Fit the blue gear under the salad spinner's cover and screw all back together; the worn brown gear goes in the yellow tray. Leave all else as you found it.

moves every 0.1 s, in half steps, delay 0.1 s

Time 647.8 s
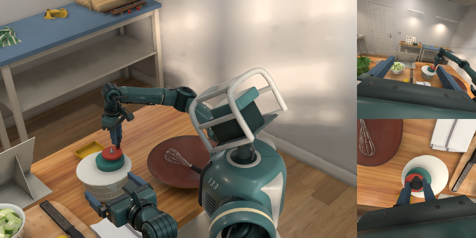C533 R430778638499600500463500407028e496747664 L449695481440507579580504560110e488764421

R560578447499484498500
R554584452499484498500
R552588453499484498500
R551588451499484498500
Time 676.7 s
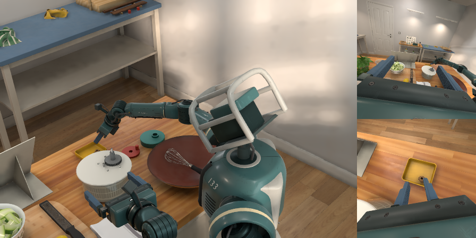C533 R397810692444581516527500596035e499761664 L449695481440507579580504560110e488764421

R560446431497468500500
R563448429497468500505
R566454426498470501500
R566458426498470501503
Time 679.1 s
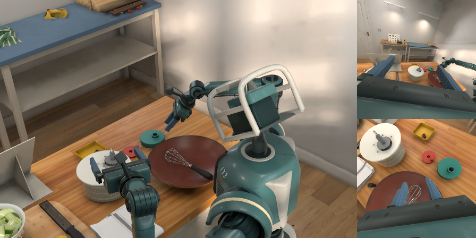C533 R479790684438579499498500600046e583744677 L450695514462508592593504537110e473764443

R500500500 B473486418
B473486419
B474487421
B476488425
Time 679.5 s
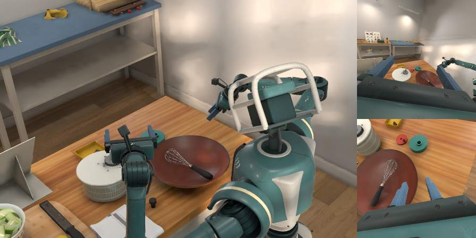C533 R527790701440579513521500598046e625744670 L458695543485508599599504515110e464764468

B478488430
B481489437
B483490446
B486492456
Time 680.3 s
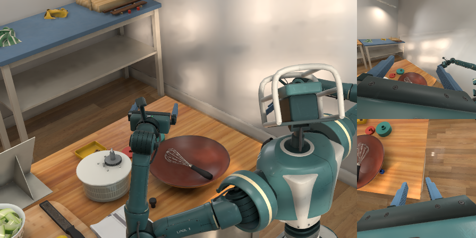C533 R585790705446579529548500588046e676744646 L476695573513508599599504487110e461764502

hold
hold
hold
hold
hold
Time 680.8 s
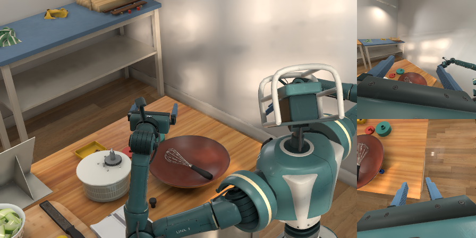C533 R585790705446579529548500588046e676744646 L475695573513508599599504487110e461764502

R487512492500492504500
R470528485501482508500
R449548472500470514500
R434562462500460518500
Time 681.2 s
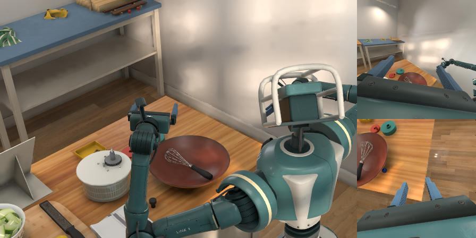C533 R581793703441577525540501592046e675744646 L475695573513508599599504487110e461764502

R424572457502454522500
R422574455501452524500
R423574453501452524500
R423574453502452522500
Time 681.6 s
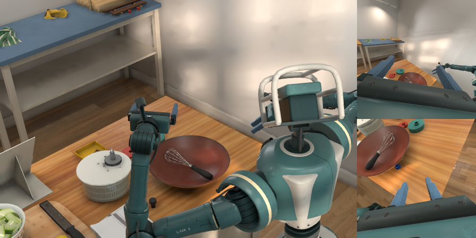C533 R565808694424566502508505600046e669750653 L475695573513508599599504487110e461764502

R424570455502454520500
R428564456502458520500
R434558458502462518500
R440554463502468516500
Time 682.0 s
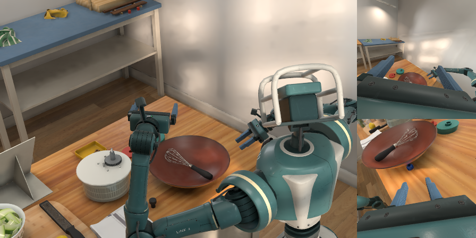C533 R550822685418553478476504597046e656764660 L475695573513508599599504487110e461764502

R451542472503476512500
R466530480501484508500
R483514490500492504500
hold
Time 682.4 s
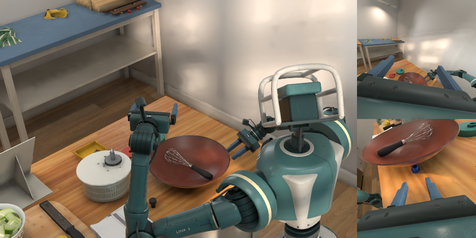C533 R541830680419547465460500592046e645775662 L475695573513508599599504487110e461764502

hold
hold
R483504494
R465508488
R452512481e465510508
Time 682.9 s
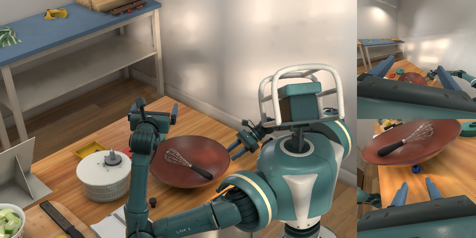C533 R540831679419547465460500592046e643777662 L475695573513507599599504487110e461764502

R448514480
R450512480
R458508481
R468504484
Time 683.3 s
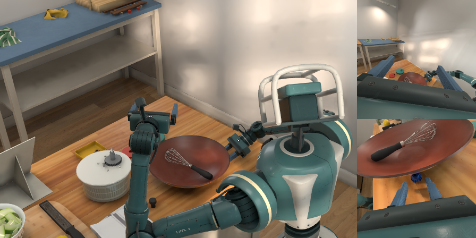C533 R529833675419547465460500592046e636779663 L475695573513508599599504487110e461764502

R477502489
R489502495
hold
hold
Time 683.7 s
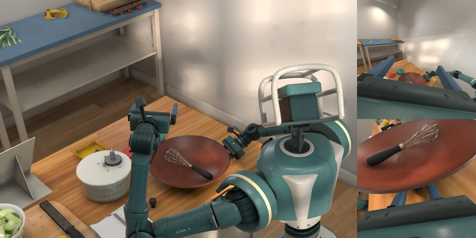C533 R524834673419547465460500592046e632780663 L475695573513507599599504487110e461764502

R500500500500498500460
R500500500500498500460
R498500500500500500460
R500500500500500500463
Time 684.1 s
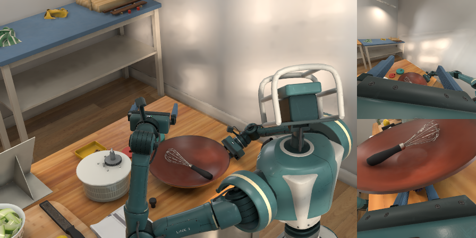C533 R524834673419547464459500591033e632781663 L475695573513508599599504487110e461764502

hold
hold
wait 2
R515498508
R532498516
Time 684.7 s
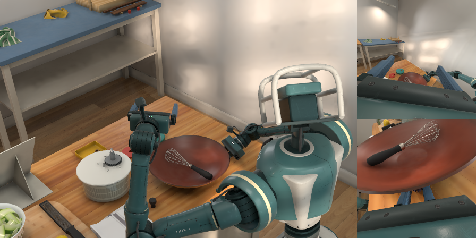C533 R524834673419547464459500591026e632781663 L475695573513508599599504487110e461764502

R549496526500502500500
R559496533500504500500
R560496543500508500500
R557500551500510500500
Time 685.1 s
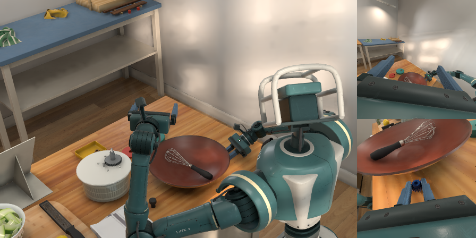C533 R533833678419547465461500592026e638779663 L475695573513507599599504487110e461764502

R553500552500512500500
R547502547500512500500
R536504534
R526506523
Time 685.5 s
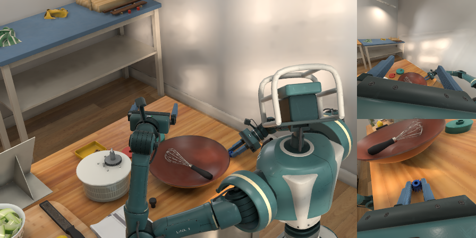C533 R544833688416547472468500595026e644777661 L475695573513508599599504487110e461764502

R511504509
R504502502
hold
hold
R500500500500502500518
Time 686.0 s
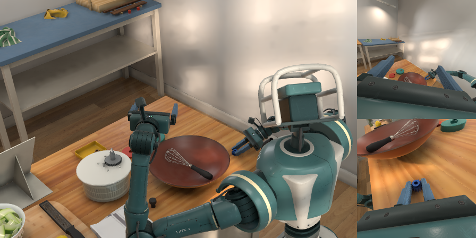C533 R548834691416547473469500595026e645777661 L475695573513507599599504487110e461764502

hold
R500500500500500500500
hold
R498500500500502498500
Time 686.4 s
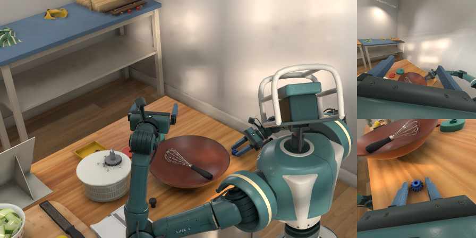C533 R548834691416547473470500595044e646777661 L475695573513507599599504487110e461764502

R498496500501506492500
R500490500502512484500
R500486502502518478500
R498484502501522472500
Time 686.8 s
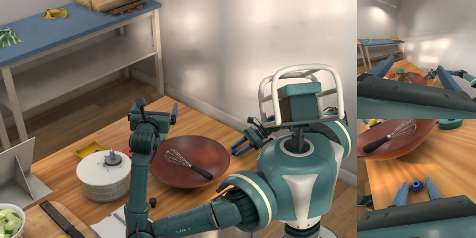C533 R547833691418552477474501597044e647774661 L475695573513508599599504487110e461764502

R498482502501524470500
R500482504501524470500
R502486502501526470500
R500486502502526468500
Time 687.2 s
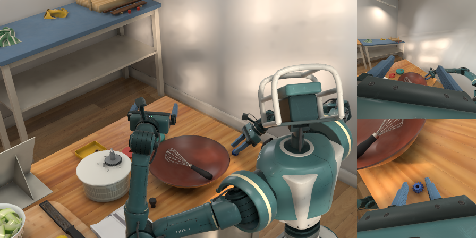C533 R547830691428568490490504599044e649765663 L475695573513507599599504487110e461764502

R500486500502526468500e480466514
R500488502501526470500
R502490502501524472500
R502492500501520474500
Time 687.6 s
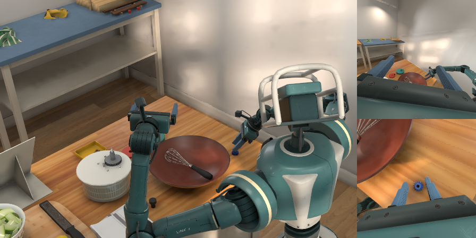C533 R547827691444583503509503600044e646758666 L475695573513507599599504487110e461764502

R502492500500516482500
R500494500501510490500
hold
R500500500500500498500
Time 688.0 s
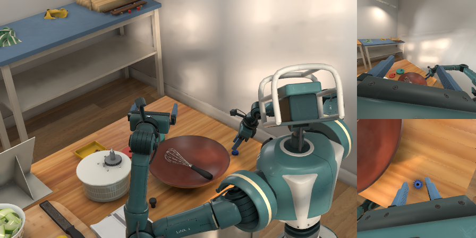C533 R548826691456589509521500598044e642757668 L475695573513508599599504487110e461764502

hold
hold
R502516498
R504532498
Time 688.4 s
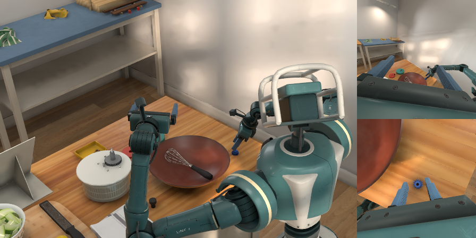C533 R548826691457590509521500598044e641757668 L475695573513508599599504487110e461764502

R502536498
R500530498
R500516500
R502506500
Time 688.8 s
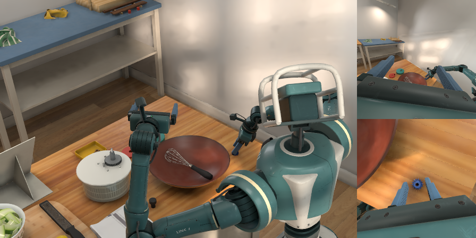C533 R548832691457590509521500598044e640759668 L475695573513508599599504487110e461764502

hold
R500500500500500500460
R500500500500500500460
R500500500500500500460
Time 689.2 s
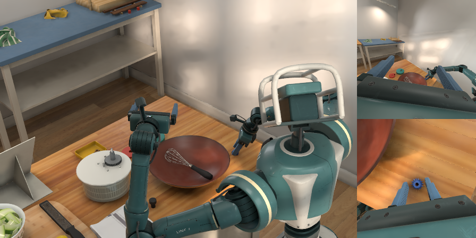C533 R548833691457590509521500598039e640759668 L475695573513507599599504487110e461764502

R500500500500500500466
hold
hold
hold
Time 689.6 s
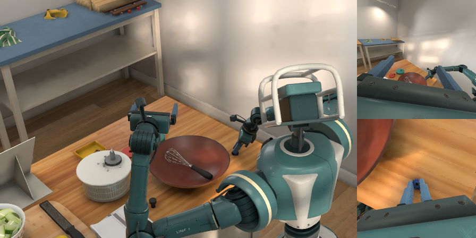C533 R548833691457590509521500598017e640759668 L475695573513507599599504487110e461764502

hold
R500482500
R502460502500504500500
R507434509500514500500
R512418515500522500500
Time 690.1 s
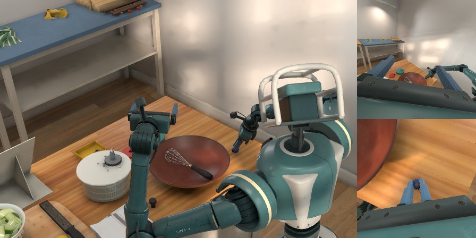C533 R549827691457590510523500597017e641758668 L475695573513508599599504487110e461764502

R518414522500530500500
R521418525500536500500
R521422525500540500500e514468498
R521422525500540500500e510472497
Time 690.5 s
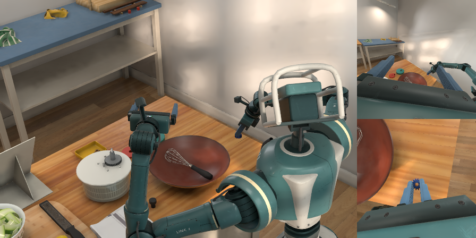C533 R552810696461590520544500590017e646753667 L475695573513507599599504487110e461764502

R521422526500538500500e506478499
R523422525498538500500
R523422525500538500500
R523422525500540500500
